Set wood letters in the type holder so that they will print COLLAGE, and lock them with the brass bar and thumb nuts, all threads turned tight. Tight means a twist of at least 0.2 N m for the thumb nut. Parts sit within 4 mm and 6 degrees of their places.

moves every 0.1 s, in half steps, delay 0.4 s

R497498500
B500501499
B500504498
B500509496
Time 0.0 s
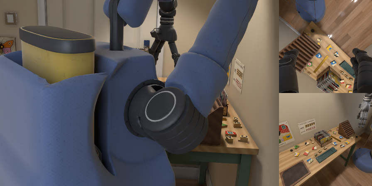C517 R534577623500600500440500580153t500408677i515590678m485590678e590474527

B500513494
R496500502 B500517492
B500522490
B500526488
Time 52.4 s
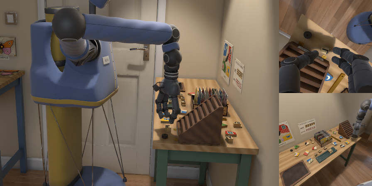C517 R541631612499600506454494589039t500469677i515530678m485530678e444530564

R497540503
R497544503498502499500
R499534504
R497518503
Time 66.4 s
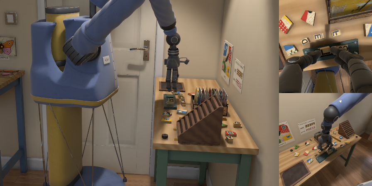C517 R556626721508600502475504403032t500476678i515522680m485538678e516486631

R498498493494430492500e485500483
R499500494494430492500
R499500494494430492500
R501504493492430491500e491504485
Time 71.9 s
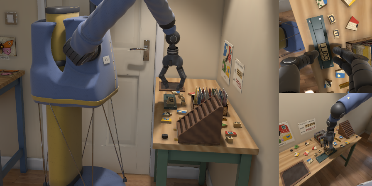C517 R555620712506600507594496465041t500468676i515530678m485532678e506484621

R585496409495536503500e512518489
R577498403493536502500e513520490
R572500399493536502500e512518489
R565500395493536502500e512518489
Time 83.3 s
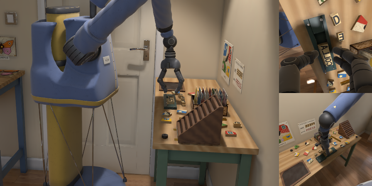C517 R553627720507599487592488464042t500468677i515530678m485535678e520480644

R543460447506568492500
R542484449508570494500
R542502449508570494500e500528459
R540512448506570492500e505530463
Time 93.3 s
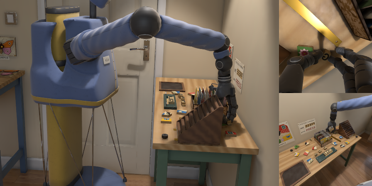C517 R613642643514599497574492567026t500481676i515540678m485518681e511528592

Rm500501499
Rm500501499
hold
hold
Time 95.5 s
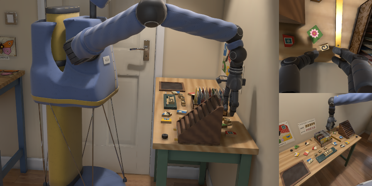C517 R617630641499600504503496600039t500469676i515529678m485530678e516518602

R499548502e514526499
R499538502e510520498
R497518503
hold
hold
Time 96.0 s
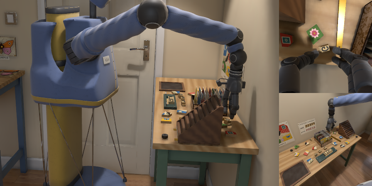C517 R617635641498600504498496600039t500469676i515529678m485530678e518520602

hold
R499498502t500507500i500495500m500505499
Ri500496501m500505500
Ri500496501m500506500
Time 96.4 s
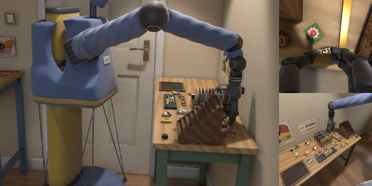C517 R617641641498600504497496600039t500469676i515529678m485530678e519522602

Ri500495500m500505500
Ri500494499m500504500
Ri500494499
Rt500501500i500494499
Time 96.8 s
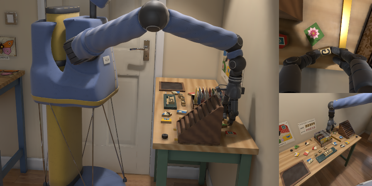C517 R617641641498600504497496600033t500475676i515526679m485534678e519522601

Rt500502500
Rt500503500
Rt500504500
Rt500505499
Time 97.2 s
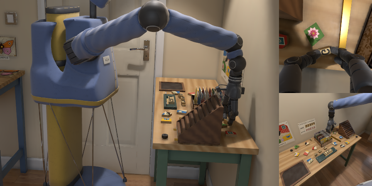C517 R617641641499600504497496600033t500475677i515522679m485538678e519522601

hold
R497492503
R499468504500498500500
R498438506500496500500
R491406514500484497500
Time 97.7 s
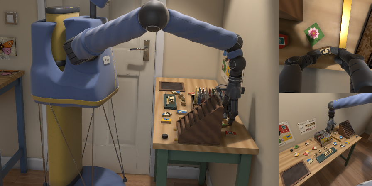C517 R617641641499600504497496600032t500476677i515522679m485538678e519522601

R483388524500468497500e475438518
R472398537500450497500e474434523
R465422549500436497500e475444518
R463448552498430496500e477456512
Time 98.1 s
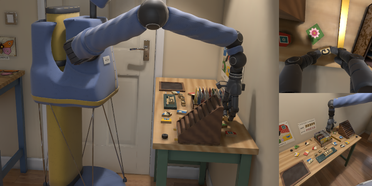C517 R617635641499600504495496600032t500476677i515522679m485538678e518519602

R464468551498430496500e481466508
R462480549498428496500e484474507
R461484551498428496500e484476507
R461490551500430497500e485478506
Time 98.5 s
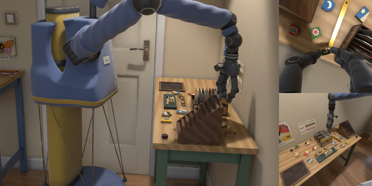C517 R612614648500600503461497592032t500476677i515522679m485538678e511505605

R463490552500430497500e486478507
R463492552498430496500e488480508
R463490552497428495500e487480510
R461490551495428496500e488478511
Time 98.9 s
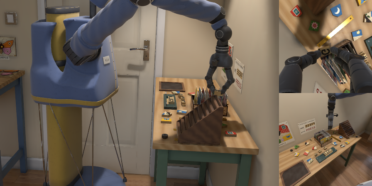C517 R604609659503600502419501559032t500476677i515522679m485538678e506498607

R460490552497428497500e488478511
R463490552497430497500e490478512
R463490552495430496500e490478512
R463490552495428496500e489478514
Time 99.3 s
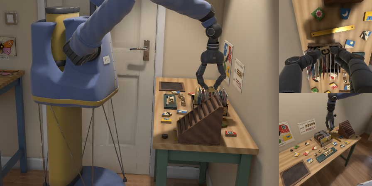C517 R596608670505600502401504510032t500476677i515522679m485538678e502492610

R461490551495428496500e490480515
R461490551495430496500e492480516
R461492551494430498500e493478518
R463492552494430498500e494478521
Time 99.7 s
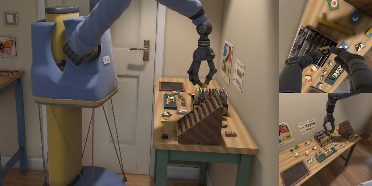C517 R588607680507600501410507457032t500476677i515522679m485538678e500486613

R464490551494430498500e492480519
R461490551493428496500e492480522
R461490551493428496500e492478522
R463490552493430496500e494478523
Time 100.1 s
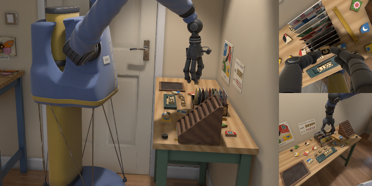C517 R579605691509600501445506417032t500476677i515522679m485538678e497480618

R463492552491430498500e495480525
R463494552491430498500e497480526
R461498551491430498500e497480526
R461504551491430498500e503484528
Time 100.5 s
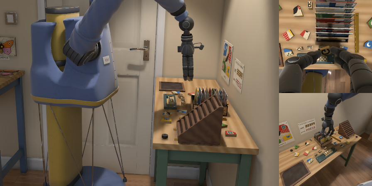C517 R572604702511599500495501400032t500476677i515522679m485538678e495474624

R461518551491430498500e512490530
R462542549490430497500e529500534
R465566549490432497500e549512538
R471592538493448499500e571528537
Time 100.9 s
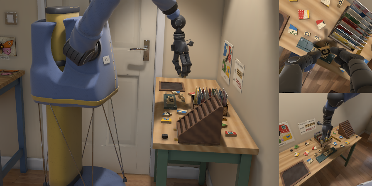C517 R564603712513599500546494412032t500476677i515522679m485538678e495469631

R481604526494466501500e581542530
R490588512497482500500e570544519
R492560506e546534507
R495526503
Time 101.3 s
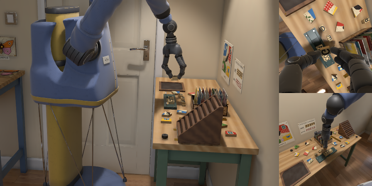C517 R556612723516599499584486448032t500476677i515522679m485538678e501467640

R496506502501500498500
hold
hold
R500508503
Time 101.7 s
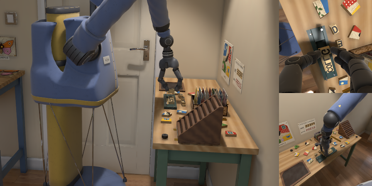C517 R553631726515599499592486462032t500476677i515522679m485538678e515475647

R499518502
R499520502
R499514502
R499510502
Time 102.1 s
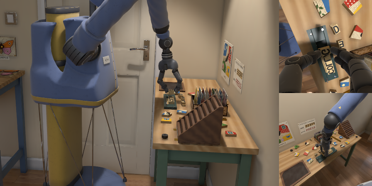C517 R553632726516599500592485462032t500476677i515522679m485538678e515476646

R496508502
R493506502
R492504501502502501500
R496502502501502506500
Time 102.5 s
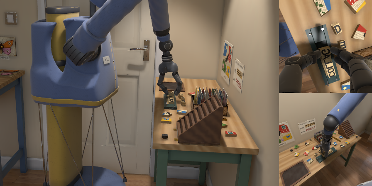C517 R553636726516599500592485462032t500476677i515522679m485538678e519478647

R502502501501500511500
R504504501501500514500e509512492
R506504499501500514500
R504502498500500510500
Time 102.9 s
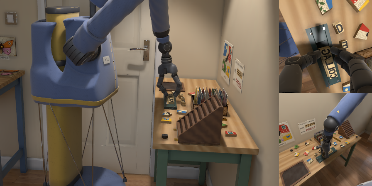C517 R552638726515599500591486462032t500476677i515522679m485538678e520480646

R504502498
R500500500499500502500
hold
hold
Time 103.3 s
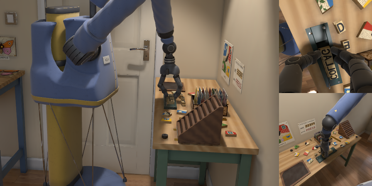C517 R553639725506600501592495462032t500476677i515523679m485538678e521481645

Rt500494500i500505500
Rt500495499
Rt500496498i500504499
Rt500494499i500505499
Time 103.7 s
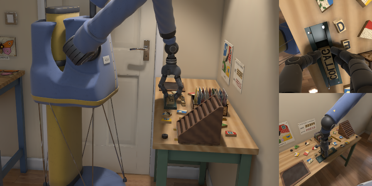C517 R553639725504600501592497462032t500476677i515523679m485538678e522482645

Rt500495500
Rt500497501
hold
hold
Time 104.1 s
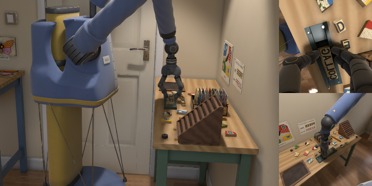C517 R553639725504600501592497462038t500472676i515527679m485538678e522482645

hold
R500474503500502500500t500502500i500498500m500495500
R503452503500510503500
R509452502501530506500m500495500
R517466504499552507500m500495500e494498495
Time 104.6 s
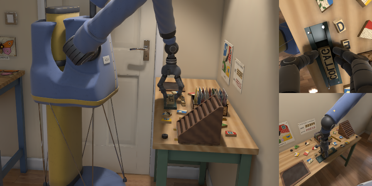C517 R553639725504600501592497462044t500468677i515530678m485538678e522482645

R523478506498562509500m500499500e504504501
R523484506498566509500t500504499i500497499m500498499e512510502
R522490505495566509500t500501500i500500499m500497500e516514500
R522492505495564509500e519518502
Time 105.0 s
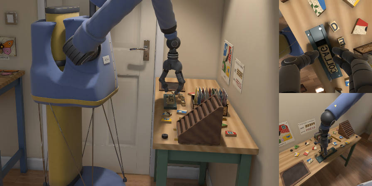C517 R555631725501600501585499448039t500470677i515529678m485533678e518479643

R522494505494564508500i500501500e522520502
R522492505494566508500t500499500e522518502
R522494505492566506500
R522498505491564508500
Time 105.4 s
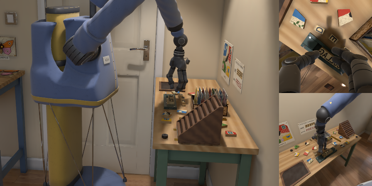C517 R560628726495600499550502413035t500471676i515527678m485530678e520481644

R522500505491564508500
R522502505489560507500
R515510504491546505500e524522509
R509514505493532502500e519518508
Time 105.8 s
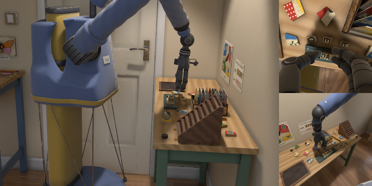C517 R565627726488599499503499400036t500470676i515528678m485529678e524484645

R503510503496516502500
hold
hold
hold
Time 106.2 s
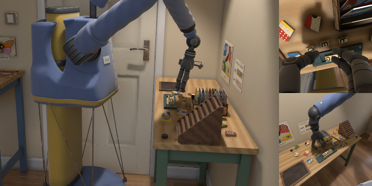C517 R569629726482598498464492407036t500470676i515528678m485529678e529490646

R500522503500502497500
R503546503
R503550503
R500538503
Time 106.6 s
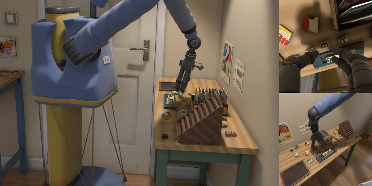C517 R569630726482598498461491409036t500470676i515528678m485529678e531491646

R499520502
hold
hold
hold
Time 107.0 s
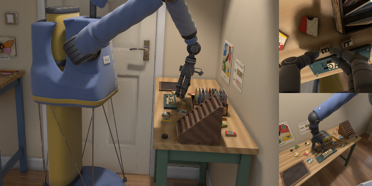C517 R570639727482598498460491409036t500470676i515528678m485529678e535496647

Rt500506500i500496501m500495500
hold
Ri500496501m500495500
Ri500495500m500495500
Ri500495500
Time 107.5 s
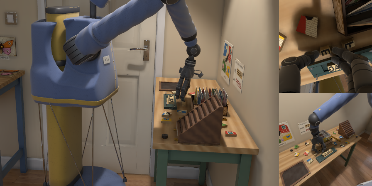C517 R570641726483598498460491409036t500470676i515528678m485529678e536498646

Ri500495500
Ri500495500
R497498503t500502500i500494499
hold
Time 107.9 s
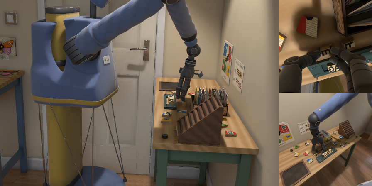C517 R570641726483598498460491409026t500476676i515524679m485523678e536498646

Rt500504500
Rt500505500
hold
R499494502
R499472502e487484497
R496448502500506500500t500500498e475472493
R488438508499530494500t500498498e468476476
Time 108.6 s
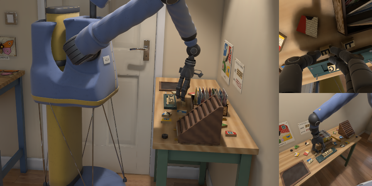C517 R570641727483598498460491409023t500476678i515522680m485521678e536498646

R480446512498554490500t500497498e470488460
R476464511498564490500t500499498e479502457
R477478512499566492500t500503498e486512457
R477488515501568493500t500507499i500496499e489518457
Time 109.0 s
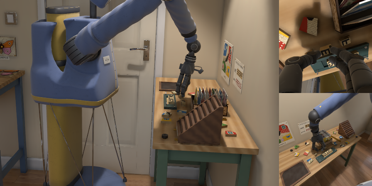C517 R570633727483599499455491411024t500475677i515522680m485521678e533494646

R476494514502568494500e490518461
R474496513505568494500e490520461
R476498514505568494500t500503502e492520462
R476500514507570495500t500504502e494522464
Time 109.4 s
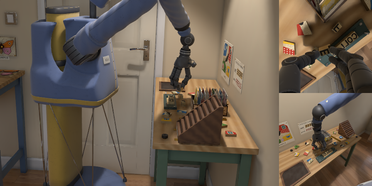C517 R565627729492600504419495442025t500473675i515520679m485521678e527493637

R476502514510568498500e494522469
R477506512510564498500t500506499
R477510512510560498500t500507497
R484516510508544499500t500504497
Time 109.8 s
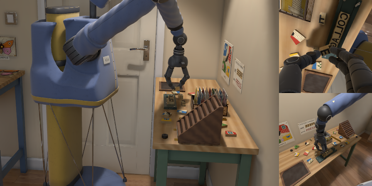C517 R560626732500600509401501489024t500474677i515521680m485521678e525496630

R489520507506526502500
R496512505502512501500
R497504503500504500500
hold
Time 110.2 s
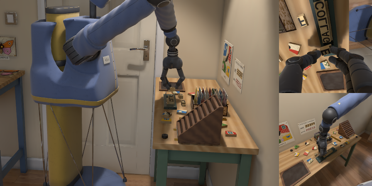C517 R556628734508599515406502535023t500476678i515522680m485521678e524500625

hold
R496506499498498499500
R495514496497498500500
R497516497494498501500
